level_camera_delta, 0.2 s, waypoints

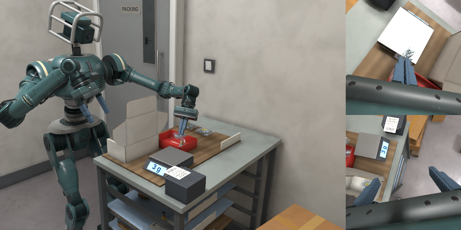R -279 372 1075, 48 86 -14, -27 0 -96, 110. L 47 531 1295, -24 84 -50, -93 -5 35, 2. Base. Camera 664, 0 32 95, 100 -2 0

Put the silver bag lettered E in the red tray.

R500500500 L505493555500490504498 B500500500
